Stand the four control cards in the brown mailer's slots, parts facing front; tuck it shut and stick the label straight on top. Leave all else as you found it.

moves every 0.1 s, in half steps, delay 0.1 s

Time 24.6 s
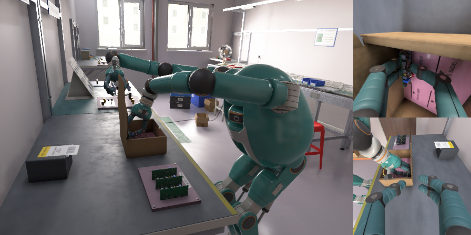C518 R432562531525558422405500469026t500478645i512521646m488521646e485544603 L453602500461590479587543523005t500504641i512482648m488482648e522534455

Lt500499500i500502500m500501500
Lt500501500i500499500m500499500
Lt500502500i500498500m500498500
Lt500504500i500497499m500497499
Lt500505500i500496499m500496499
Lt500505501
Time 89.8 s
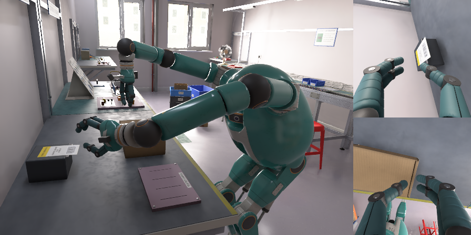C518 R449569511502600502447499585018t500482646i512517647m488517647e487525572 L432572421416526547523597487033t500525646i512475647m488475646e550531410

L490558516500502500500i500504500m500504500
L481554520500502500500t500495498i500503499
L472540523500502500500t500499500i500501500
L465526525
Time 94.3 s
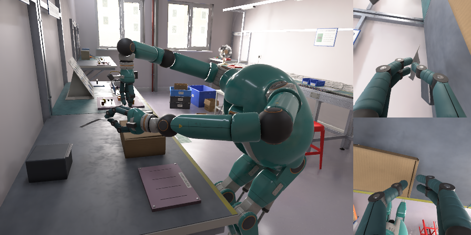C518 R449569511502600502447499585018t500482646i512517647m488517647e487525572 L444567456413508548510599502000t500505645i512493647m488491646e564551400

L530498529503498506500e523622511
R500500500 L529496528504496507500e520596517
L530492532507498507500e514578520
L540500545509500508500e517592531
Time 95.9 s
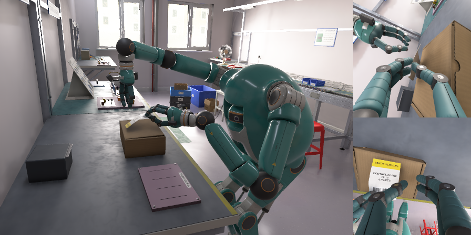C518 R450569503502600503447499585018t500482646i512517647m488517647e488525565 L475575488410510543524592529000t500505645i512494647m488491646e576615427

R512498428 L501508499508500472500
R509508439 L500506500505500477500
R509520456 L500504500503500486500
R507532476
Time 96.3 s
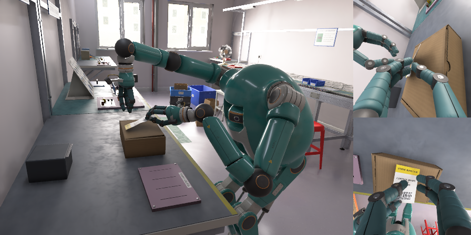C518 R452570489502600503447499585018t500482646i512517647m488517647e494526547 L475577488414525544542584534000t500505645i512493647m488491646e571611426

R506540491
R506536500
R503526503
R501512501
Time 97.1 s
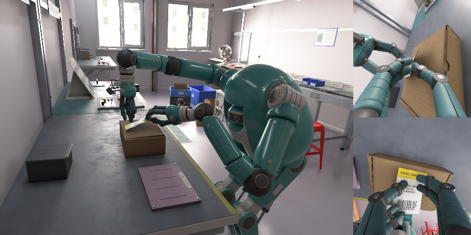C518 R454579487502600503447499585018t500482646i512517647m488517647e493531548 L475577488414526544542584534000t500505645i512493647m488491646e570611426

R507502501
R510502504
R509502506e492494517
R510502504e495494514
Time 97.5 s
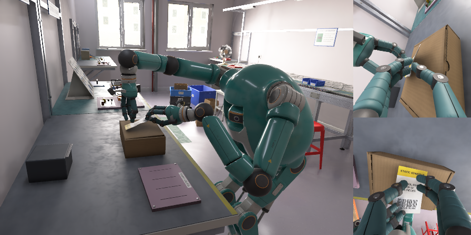C518 R455579487502600502447499585018t500482646i512517647m488517647e492531550 L475577488414526544542584534000t500505645i512493647m488491646e570611426

R510500504500502500500e495496514
R509504506e495502514
R506508503e494502506
R501510501
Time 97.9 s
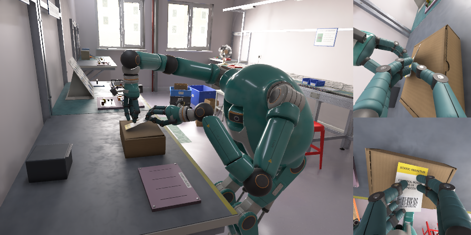C518 R457580488502600502447499585018t500482646i512517647m488517647e491530553 L475577488414526544542584534000t500505645i512493647m488491646e570611426

R500510500
R500512500
R500512500 Lt500493497i500509496
R500512500
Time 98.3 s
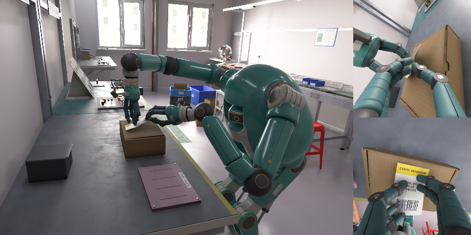C518 R457582488502600502447499585018t500482646i512517647m488517647e490531553 L475577488414526544542584534000t500505645i512494647m488491646e570611426

R500512500
R500510500
R500510500
R500510500
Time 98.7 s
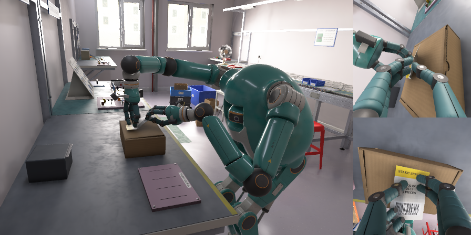C518 R457585488502600502447499585018t500482646i512517647m488517647e490532554 L475577488414526544542584534000t500505645i512494647m488491646e570611426

R500508500
R500506500
R501506501
R501508501
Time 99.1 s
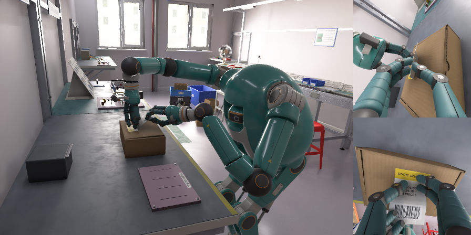C518 R457586488502600502447499585017t500482645i512517647m488517647e489533554 L475577488414526544542584534000t500506645i512494647m488491646e570611426

R500500500t500499500
hold
hold
hold
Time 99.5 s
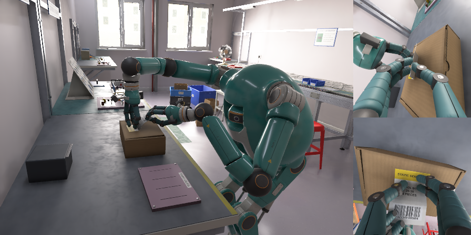C518 R457586488502600502447499585018t500482645i512517647m488517647e489533554 L475577488414526544542584534000t500506645i512494647m488491646e570611426

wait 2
R500504500 Lt500494498i500507497
R500506500 Lt500498499i500503499m500502499
R500510500 Lt500501500i500499500m500499500
R500512500t500499501 Lt500502500i500498500m500498500
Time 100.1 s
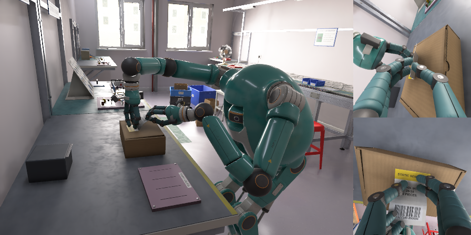C518 R457586488502600502447499585017t500482645i512517647m488517647e489534554 L475577488414526544542584534000t500506646i512494647m488491646e570611426

Lt500503500i500497500m500496500
Lt500505500i500496500m500495500
R499512501t500498501 Lt500509500i500494500m500495500
Lt500510500m500498501
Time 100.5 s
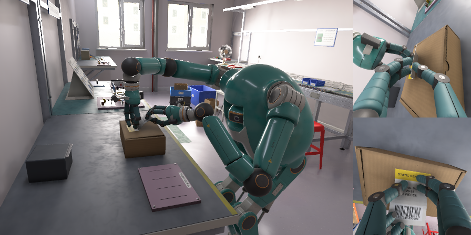C518 R457586488502600502447499585017t500483645i512517647m488517647e489534554 L476577488414526544542584534002t500509645i512491647m488488646e570611426

Lt500508500
Lt500506500i500498500
Lt500503500
Rt500497501 L497502500t500501500
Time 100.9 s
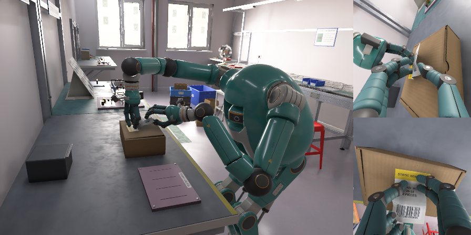C518 R457586488502600502447499585017t500483645i512517647m488517646e489534554 L476577488414526544542584534016t500518645i512486647m488485647e570611426

hold
Lt500499501
Ri500501500 L499500499t500498501
Rt500497502 Lt500497501
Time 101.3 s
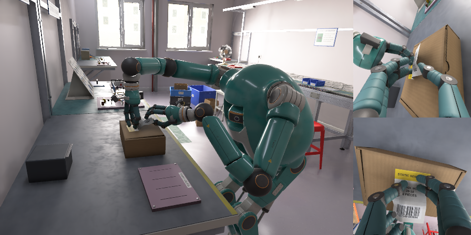C518 R457586488502600502447499585017t500482645i512517647m488517646e489534554 L475577488414526544542584534017t500519645i512486647m488486647e570611426

Rm500501501 L500498500t500497500
L503496500
Rm500501500 L504496501t500498499
L503496500
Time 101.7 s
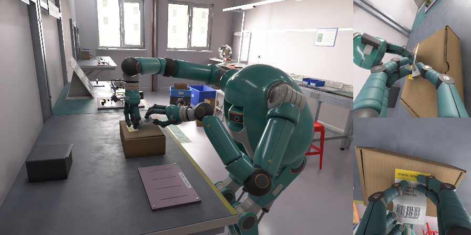C518 R457586488502600502447500585017t500483646i512517647m488517647e489534554 L476577488414526544542584534014t500516646i512486647m488486647e570611426

hold
Rt500496501 L501498501
hold
hold
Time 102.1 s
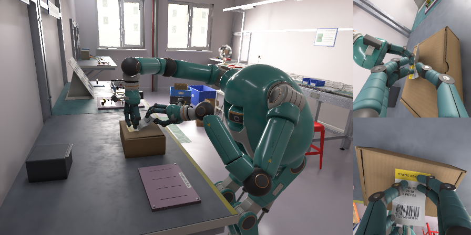C518 R457586488502600502447500585018t500483645i512517647m488517647e489534555 L476576488414526544542584534013t500516646i512486647m488486647e570610426

Rm500499500
Rt500496502i500499500
hold
Lt500498499
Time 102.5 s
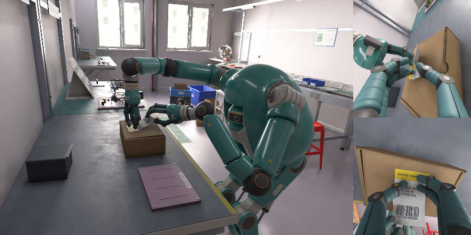C518 R457586488502600502447500585018t500482645i512517647m488517646e489534555 L476576488414526544542584534013t500516646i512486647m488486647e569611426

Rm500501500 L501498499
Rm500501500
Rt500495502
Ri500501500
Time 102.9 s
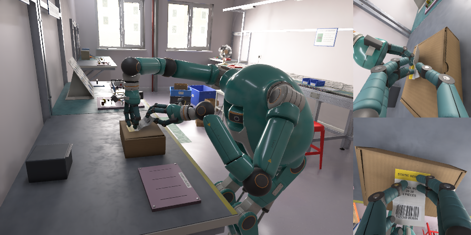C518 R457586488502600502447500585017t500482645i512516647m488517646e489534555 L476576488414526544542584534013t500516646i512486647m488486647e569610426

hold
hold
hold
hold
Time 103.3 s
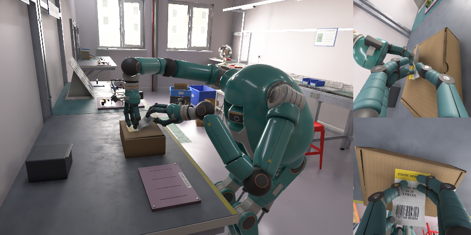C518 R457586488502600501447500585018t500482645i512517647m488517646e489534555 L477576488414526544542584534013t500516645i512486647m488486647e569610426

hold
hold
Lt500501501
L500502500
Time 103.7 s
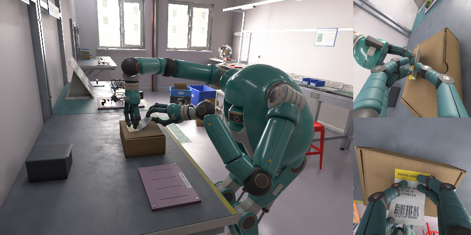C518 R457586488502600501447500585018t500482645i512517647m488517646e489534555 L477576488414526544542584534012t500514645i512486647m488486647e569610426

hold
hold
hold
L499500499
L500498500
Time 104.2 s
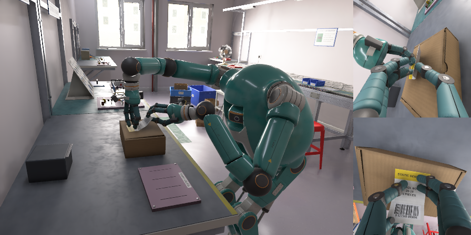C518 R457586488502600501447500585018t500482645i512517647m488517646e489534555 L477576488414526544542584534013t500516646i512486647m488486647e570610426

hold
Rt500494501 L500498500
L500498500
L501498499
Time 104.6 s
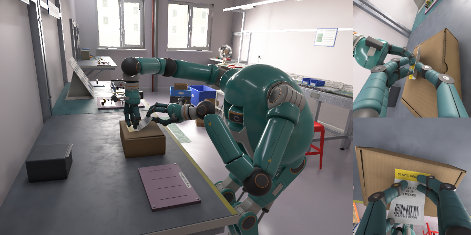C518 R457586488502600501447500585018t500482645i512517647m488517646e489534555 L477575489414526544542584534013t500516646i512486647m488486647e569610426

Rt500495502 L503498500
Rt500499501i500499500m500499500
Rt500504499i500496499m500497499 L500500500
Rt500507497i500494498m500494498 L500500500
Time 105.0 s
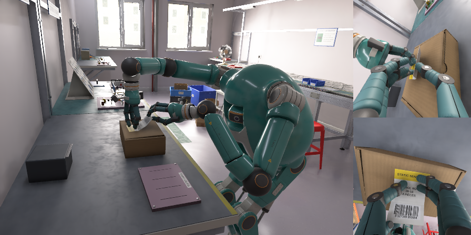C518 R457586488502600502447500585018t500482645i512517646m488517646e489534555 L478575489414526544542584534013t500516646i512486647m488486647e569610426

Rt500507498 L500498500
Rt500505499
Rt500501500i500499500m500499500 L500500500
R500508500t500499501i500501501m500501501
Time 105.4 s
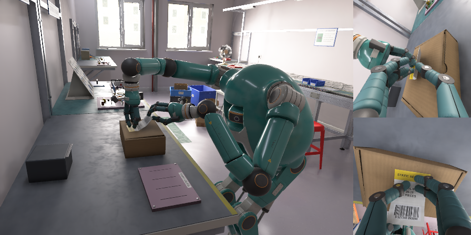C518 R457587488502600502447499585007t500488643i512512645m488512644e489534554 L478574489414526544542584534013t500516646i512486647m488486647e569610426

Rt500497501i500502501m500502501
Rt500497502i500503502m500503502
Rt500496502
R497508500i500504502m500504502 L504498496
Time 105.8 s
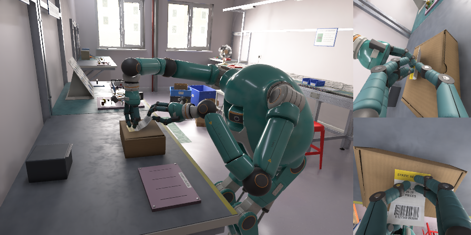C518 R457587488502600502447499585006t500488643i512512645m488512644e489534554 L478575489414526544542584534013t500516646i512486647m488486647e569610426

R491510497t500495502 L513494490
R484510496 L522488474
R479510493i500504501m500504501 L530482449
L536476429
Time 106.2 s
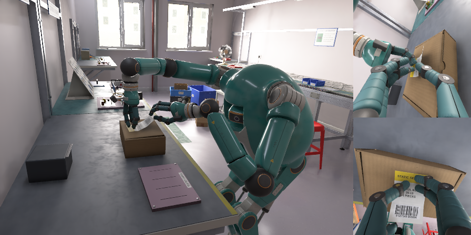C518 R456587488502600502447499585010t500486644i512513646m488513645e490534553 L481573486414526544542584534013t500516646i512486647m488486647e571609423

R501510501 L535474417
R517510508 L530474417
R530508512 L527476426
R536508512 L522482443
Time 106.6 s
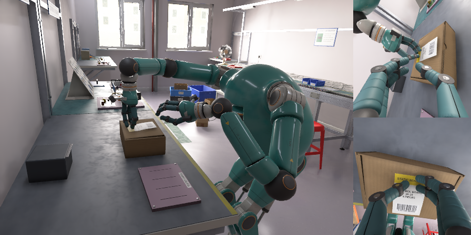C518 R456587488501600502447499585012t500486644i512515646m488515645e490534553 L489568469414526544542584534013t500516646i512486647m488486647e584603411

R536508512 L511492472
R536508512 L501498490
R536510512m500501501
R536508512
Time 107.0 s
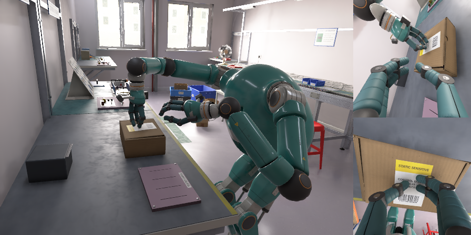C518 R463586490501600502447499585013t500485644i512516646m488515646e488534560 L492565461414526544542584534013t500516646i512486647m488486647e590600407

R538508512e495494520
R537508511
R536508512
R534508511
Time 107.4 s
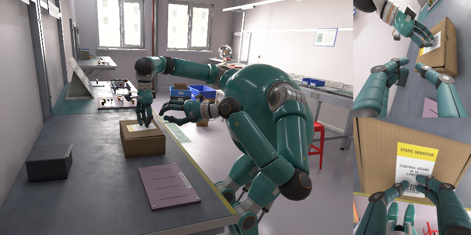C518 R470586492501600502447499585013t500485644i512516646m488515646e487532564 L492565461414526544542584534013t500516646i512486647m488486647e590600407

R531508511
R524508510
R514508505
hold
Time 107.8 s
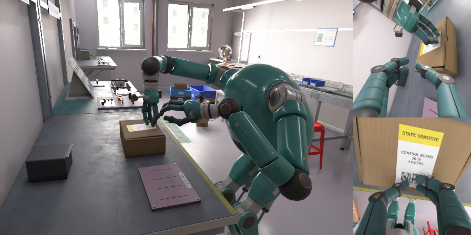C518 R476586494501600502447499585013t500485644i512516646m488515646e486532567 L492565461414526544542584534013t500516646i512486647m488486647e590600407

hold
R501498501t500497501
R500488503t500494502i500504501m500505501
R489470514t500488501i500511501m500511501
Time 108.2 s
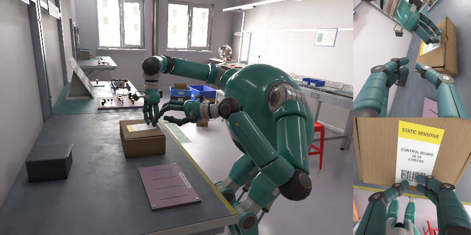C518 R476585494502600502447499585015t500483645i512516646m488516646e486532568 L492565461414526544542584534013t500516646i512486647m488486647e590600407

R476458530t500484500i500516500m500516500
R461458549t500487500
R449464562t500492500
R440466570i500504500m500504500e499484552
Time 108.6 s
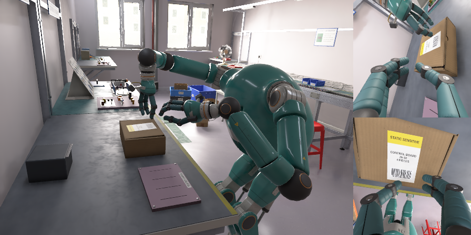C518 R470577502502600502447499585045t500468645i512530647m488530646e486528572 L492565461414526544542584534013t500516646i512486647m488486647e590600407

R442468572e501486548
R444470566e504486542
R453474557
R468482539
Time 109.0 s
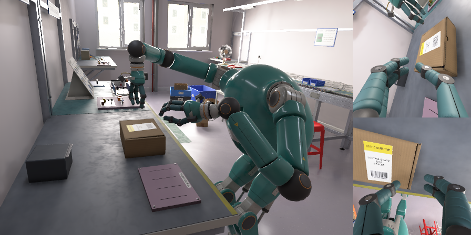C518 R457570517502600502447499585049t500466646i512533647m488533647e486526583 L491565461414526544542584534013t500516646i512486647m488486647e590600407

R483492520
R492496509
hold
hold
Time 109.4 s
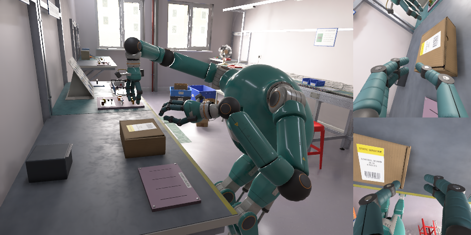C518 R454568521502600502447499585049t500466646i512533647m488533647e486525586 L492565461414526544542584534013t500516646i512486647m488486647e590600407

hold
hold
hold
hold
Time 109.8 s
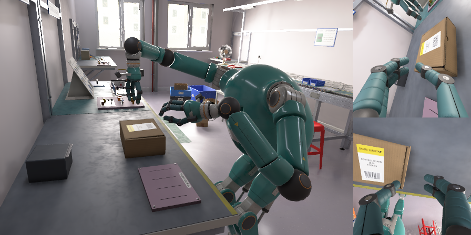C518 R454568521502600502447499585049t500466646i512533647m488533647e486525586 L492565461414526544542584534013t500516646i512486647m488486647e590600407

hold
hold
hold
hold
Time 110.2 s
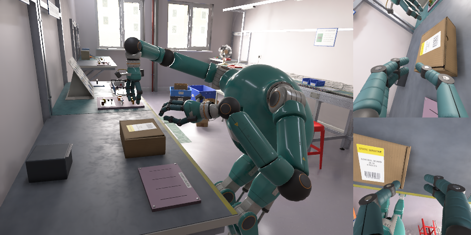C518 R454568521502600502447499585049t500466646i512533647m488533647e486525586 L492565461414526544542584534013t500516646i512486647m488486647e590600407

done
